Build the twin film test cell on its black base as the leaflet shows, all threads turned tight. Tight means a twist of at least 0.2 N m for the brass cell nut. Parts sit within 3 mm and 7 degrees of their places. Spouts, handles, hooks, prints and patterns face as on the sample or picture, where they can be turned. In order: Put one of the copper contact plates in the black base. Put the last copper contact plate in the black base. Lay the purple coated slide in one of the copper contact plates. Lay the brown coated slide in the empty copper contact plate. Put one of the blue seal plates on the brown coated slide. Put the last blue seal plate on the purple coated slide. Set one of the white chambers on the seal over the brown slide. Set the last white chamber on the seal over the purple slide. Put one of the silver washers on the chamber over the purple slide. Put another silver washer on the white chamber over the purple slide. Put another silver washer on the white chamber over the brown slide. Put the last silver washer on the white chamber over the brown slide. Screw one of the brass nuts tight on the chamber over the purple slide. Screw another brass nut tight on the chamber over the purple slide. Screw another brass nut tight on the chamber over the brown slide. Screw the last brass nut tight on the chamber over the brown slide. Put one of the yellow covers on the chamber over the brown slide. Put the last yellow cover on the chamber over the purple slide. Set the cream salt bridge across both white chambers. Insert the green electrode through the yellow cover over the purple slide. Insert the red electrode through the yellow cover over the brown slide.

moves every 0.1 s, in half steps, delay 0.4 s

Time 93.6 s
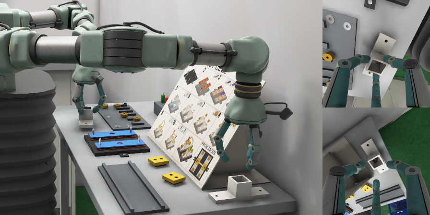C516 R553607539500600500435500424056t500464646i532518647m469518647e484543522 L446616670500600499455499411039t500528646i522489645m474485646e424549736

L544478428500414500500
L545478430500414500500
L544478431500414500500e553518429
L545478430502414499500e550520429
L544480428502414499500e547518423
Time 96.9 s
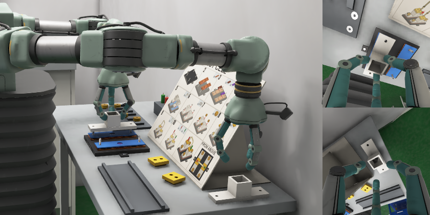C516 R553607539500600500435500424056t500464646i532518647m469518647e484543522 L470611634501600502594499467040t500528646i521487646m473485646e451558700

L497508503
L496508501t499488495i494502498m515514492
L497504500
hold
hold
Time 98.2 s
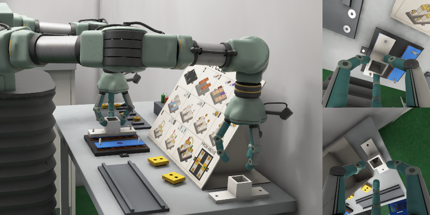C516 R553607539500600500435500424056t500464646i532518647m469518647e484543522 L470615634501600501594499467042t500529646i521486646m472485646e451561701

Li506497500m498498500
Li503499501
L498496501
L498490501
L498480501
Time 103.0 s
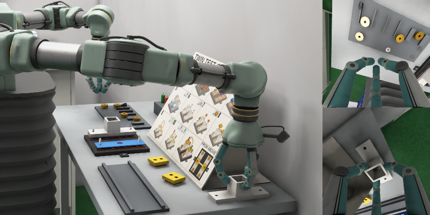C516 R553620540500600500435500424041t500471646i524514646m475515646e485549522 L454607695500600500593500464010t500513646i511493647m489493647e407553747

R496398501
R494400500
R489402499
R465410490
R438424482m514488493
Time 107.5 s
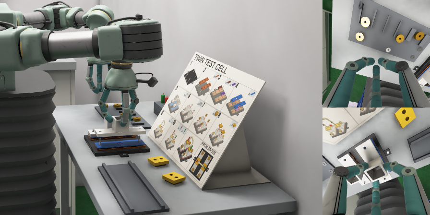C516 R477608612500600500435500424041t500470646i524513646m474514646e491542543 L454607695500600500593500464010t500513646i511493647m489493647e407553747

R497510500t499514495i491493496
R497510500
R497510500
R499508498
R499510498
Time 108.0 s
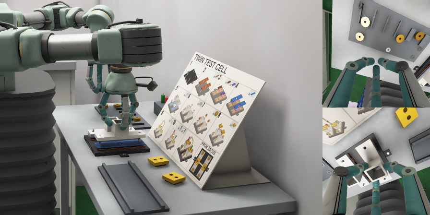C516 R477611611500600502435501424041t500470646i524513646m474514646e491543542 L454607695500600500593500464010t500513646i511493647m489493647e407553747

R499510498
R499510498
R499506498
hold
R497500497
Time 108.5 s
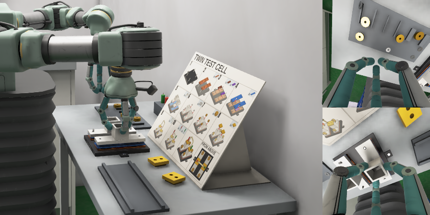C516 R477614611500600502435501424041t500470646i524513646m475514646e491546542 L454607695500600500593500464010t500513646i511493647m489493647e407553747

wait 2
Rt500508498i495496499m508493497
Rt500501500i499500500m501499500
Rt500499500i501501500m499501500
R497502500t500498500i502501500m498501500
Rt500497500i503502500m497502500
Rt500493500i507504500m494503500
Rt500493500i507504500m494504500
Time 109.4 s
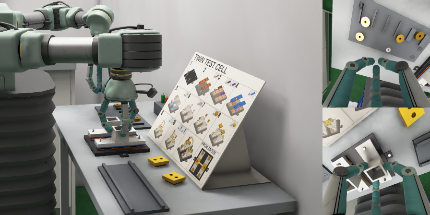C516 R477615611500600502435501424043t500469647i524513646m474514646e491546542 L454607695500600500593500464010t500513646i511493647m489493647e407553747

Rt500495500i506504500
hold
hold
R499494498
R499488498
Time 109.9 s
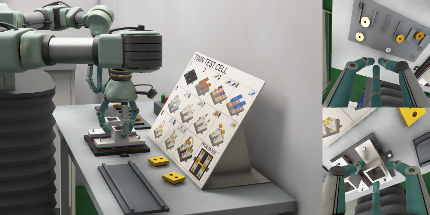C516 R477616612500600502435501424058t500462647i531517646m468518646e492547543 L454607695500600500593500464010t500513646i511493647m489493647e407553747

R499478498499500498500
R497470497
R499464498
R499466498497500500500
R499474498
hold
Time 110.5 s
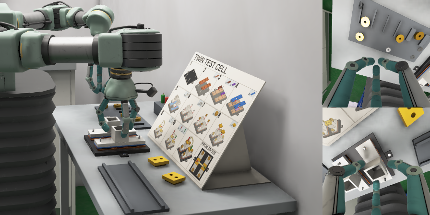C516 R477614611500600501435501424062t500461647i533519646m466519646e491546543 L454607695500600500593500464010t500513646i511493647m489493647e407553747

hold
hold
R504496483500496500500t500503500i498499500m503499500 L505500485500498500500
R513496463500494500500t500504499i496498499m504498499 L514504467500492500500
R528496434500488500500t500511497i487492496m514492496 L529512441500484500500
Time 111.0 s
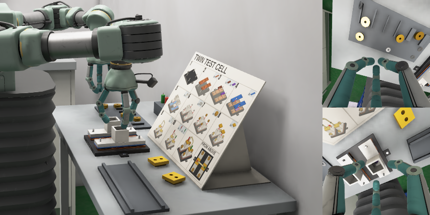C516 R477608611501600500435500424062t500461647i533519646m466519646e491541543 L454607695500600500593500464010t500513646i511493647m489493647e407553747

R537496411500484500500t500503500i497498500m503498500 L539516419500480500500
R544496394500482500500t500509498i490494498m511494497 L549520403500476500500
R546496387500480500500t500496502i505503503m494503503 L551520399502474499500
R548496386500480500500t500496501i505503502m494503502 L548522402502474499500
R549494388500478500500 L543520411500476500500
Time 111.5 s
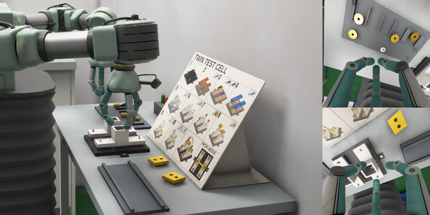C516 R481608604500600500439500421046t500468645i527515644m474515645e489541537 L458608688500600500596500471010t500513646i511493647m489493647e412554744

R547494389500478500500 L533514430500480500500e556528439
R547494389500478500500 L522510452499486498500
R544494394499480498500 L511504475
R541494403499482498500
R532494426499486498500
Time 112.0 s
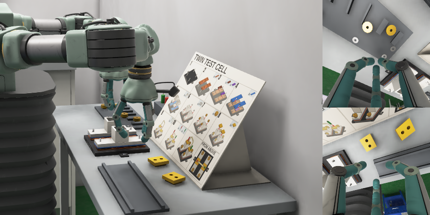C516 R492607577500600500453500412053t500465646i530517647m470517647e478540511 L469614666500600501599501490010t500513646i511493647m489493647e432560728

R521496448499490498500 L498498501500500500500
R511496472
R504498489500496500500
R500496500500498500500 L497496503
hold
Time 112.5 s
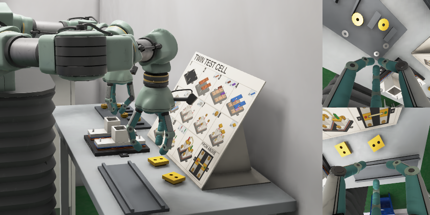C516 R502607554500600501466501406055t500465646i531517647m469518647e464542495 L471615661500600500600500495010t500513646i511493647m489493647e437563722

hold
hold
hold
R495496504
hold
R495496504
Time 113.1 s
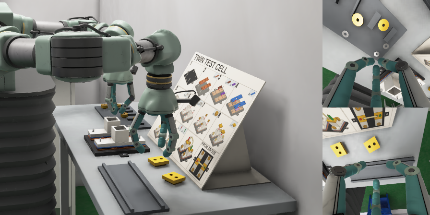C516 R503607553500600501467501405055t500465646i531517647m469518647e463542494 L471615661500600500600500495010t500513646i511493647m489493647e437562722

hold
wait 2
L498514501500496500500
L498528501500492500500
L498542501499490498500
L500544503499492498500
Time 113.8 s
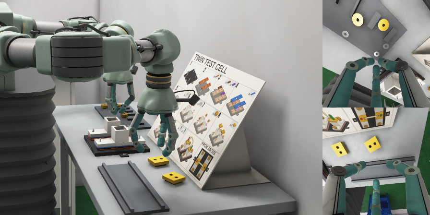C516 R503606553500600501467501405055t500465646i531517647m469518647e464542494 L471615661500600500600500495010t500513646i511493647m489493647e437562722

L498538501
L498528501
L497514500
hold
hold
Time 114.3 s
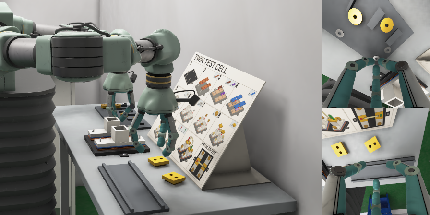C516 R503606553500600501467501405055t500465646i531517647m469518647e464542494 L472623662500600500600500500010t500513646i511493647m489493647e436567722

hold
L498500501
L498502501
L498504501
L498498501
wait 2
Lm499500500
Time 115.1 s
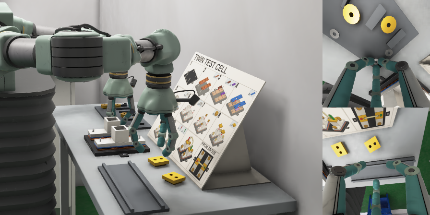C516 R503606553500600501467501405055t500465646i531517647m469518647e464542494 L472626661500600500600500500010t500513646i511493646m489493647e436570722

hold
L496498501
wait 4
Lt500495500i496503500m504502500
hold
Li496503500m505502500
Lt500495500i495503500m505503500
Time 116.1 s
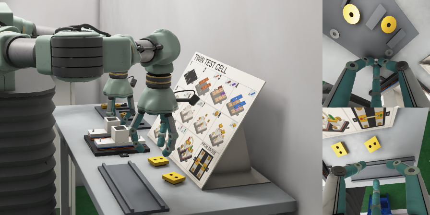C516 R503606553500600501467501405055t500465646i531517647m469518647e464542494 L472626661500600500600500500010t500513646i511493647m488493647e436570722

Lt500499500m501501500
Lt500497498i495503497m505503497
Lt500496497i494503496m506503496
Li494503495m506503496
Li494503496
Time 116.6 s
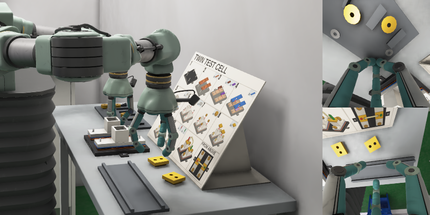C516 R503606553500600501467501405055t500465646i531517647m469518647e464542494 L472625661500600500600500500002t500509647i508496648m492495648e436570722

hold
hold
L497492503
L496482501
L497464500
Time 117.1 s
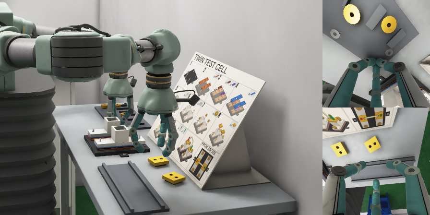C516 R503606553500600501467501405055t500465646i531517647m469518647e464542494 L472626661500600500600500500003t500509647i508496647m492495647e436570722

L500450494
L507434478
L516428457
L527440430
L537460408
L543476396
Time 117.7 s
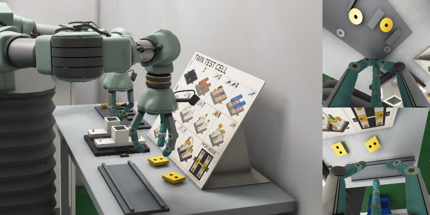C516 R503606553500600500467500405055t500465646i531517647m469518647e464542494 L472618660500600500600500500003t500509647i508496647m492495647e438565721

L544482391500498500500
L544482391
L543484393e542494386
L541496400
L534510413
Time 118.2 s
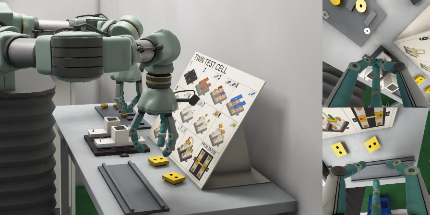C516 R503607553500600501467501405055t500465646i531517647m469518647e464542494 L480609642500600500600500500003t500509647i508496647m492495647e448558707

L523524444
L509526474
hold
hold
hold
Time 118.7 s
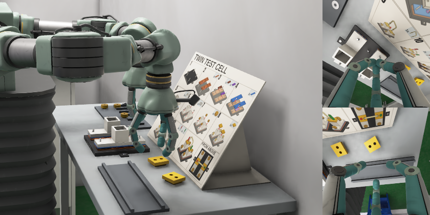C516 R503606553500600501467501405055t500465646i531517647m469518647e464542495 L490608618500600500600500501000t500508646i507496646m493496646e457557682

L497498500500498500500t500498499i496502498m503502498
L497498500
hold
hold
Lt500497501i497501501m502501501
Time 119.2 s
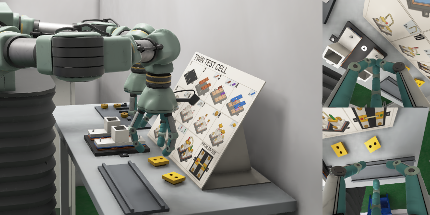C516 R503606553500600500468500405055t500465646i531517647m469518647e464542495 L491611617500600500600500501000t500508646i507496646m493496646e457559678

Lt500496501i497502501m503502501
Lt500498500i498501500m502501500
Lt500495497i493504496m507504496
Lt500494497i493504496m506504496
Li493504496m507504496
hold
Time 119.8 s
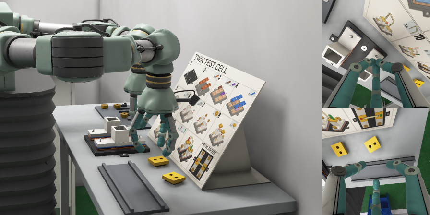C516 R503606553500600501467501405055t500465646i531517647m469518647e464542495 L491611617500600500600500502000t500507648i507496648m493496648e457559678

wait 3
L492494506500512500500m506504497
L486492514500526500500t500498498i496502498m503502498
L480486525500544500500t500503499i502499499m499499499
L474484535500560500500t500507499i505497499m495497499
L471488540499568498500i505497499
L470500539500566500500
L478516527500548500500t500501500i502499500m498499500
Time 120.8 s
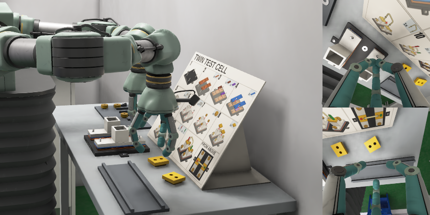C516 R503607553500600501467501405055t500465646i531517647m469518647e464542495 L490611617500600500600500495000t500507647i506496648m493496647e457558680

L488526513500526500500
L494522505
hold
hold
L497498500
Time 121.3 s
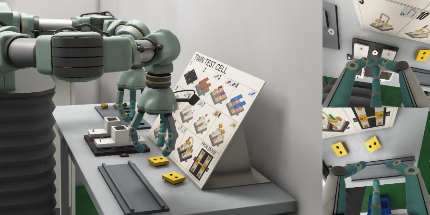C516 R503606553500600501467501405055t500465646i531517647m469518647e464542495 L485610625500600500586500449011t500514646i511493646m489493646e455554689

hold
Lt500505500i504498500m496498500
L498494501502502493500t500513500i511494500m489494500
L501492502507506484500t500519500i517491500m483491500
L503488503512512471500
L505490503517516462500i509495500e504478492
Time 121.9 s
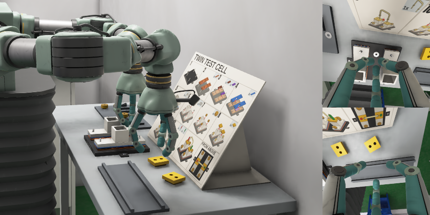C516 R503606553500600501467501405055t500465646i531517647m469518647e464542494 L484614626500600500584500446011t500513646i511493646m488493646e455556690

L505500503518518459500e504486492
L505512503517516462500
L503522503512512474500
L498524501505506485500
L498516501e502506496
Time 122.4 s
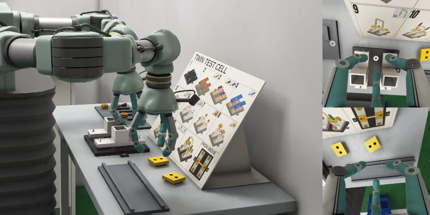C516 R503607553500600501467501405055t500465646i531517647m469518647e464542495 L486612626520598508579489439048t500533647i528484646m472484646e455553690

hold
hold
L496498501
hold
hold
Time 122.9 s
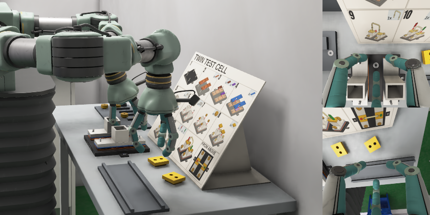C516 R503607553500600501467500405055t500465646i531517647m469518647e464542495 L488617626536593512572481433050t500533647i528484646m471484646e456553688

hold
L498500501
L498508501
L498516501e502502496
L497522503e500510497
L498520501e500512500
L504514505
L512506505500500500500
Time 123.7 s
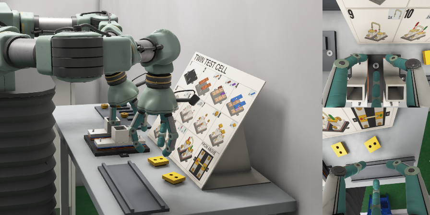C516 R503606553500600501467501405055t500465646i531517647m469518647e464542495 L488618626535593512572481433050t500533647i528484646m471484646e456553688

L516498507
L518496509
L518496509
L518498509
L518498509
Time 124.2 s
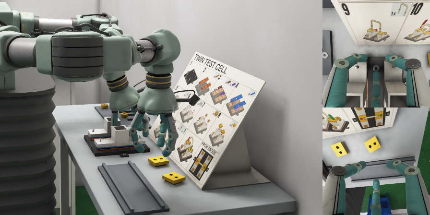C516 R503607553500600501467500405055t500465646i531517647m469518647e464542495 L490622627535593512572481433050t500533647i528484646m471484646e456555688

L516496507
L508488504
L500478503
L494462500498500501500
L493450501498498507500
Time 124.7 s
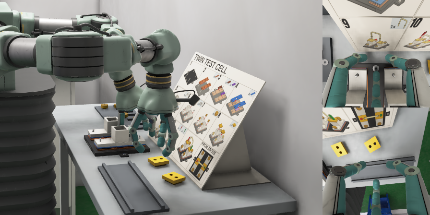C516 R503606553500600501467501405055t500465646i531517647m469518647e464542495 L494622629535593512572481433050t500533647i528484646m471484646e455555689

L492456499493498519500
L490472498489496530500
L489488499486496539500
L487494498484496540500
L490496498487498534500
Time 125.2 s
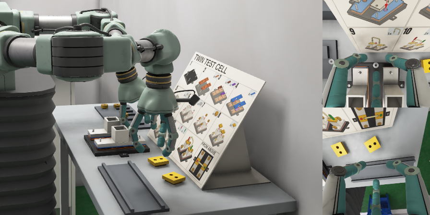C516 R503606553500600501467501405055t500465646i531517647m469518647e464542495 L494615629533594511573483434050t500533647i528484646m471484646e455551689

L490496498491498526500
L493496498495500515500
hold
hold
L497498503
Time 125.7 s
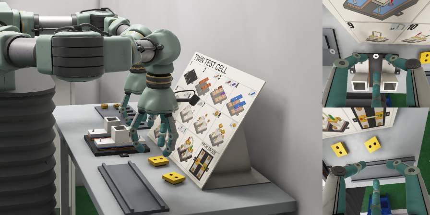C516 R503607553500600500467500405055t500465646i531517647m469518647e464542495 L492613628504600502577498437050t500533647i528484646m471484646e455551689

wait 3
L497500503500496500500t500492500i493504500m507504500
L497502503500494500500t500488500i490506500m510505500
L497502503500494500500t500488500i490506500m510505500
Lt500488500i489506500m510506500
Lt500495500i493504500m507504500
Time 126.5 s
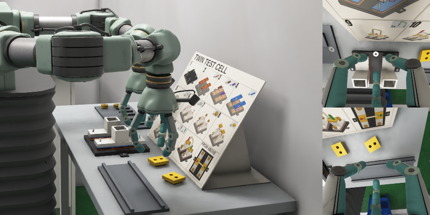C516 R503606553500600501467501405055t500465646i531517647m469518647e464542495 L491613628500600500578500437050t500533647i528484646m471484646e455551689

Lt500493497i491505496m509505496
Lt500497500i497501500m502501500
Lt500496499i494503498m505503498
Lt500488495i485508492m514508492
Lt500499500i499501500m501500500
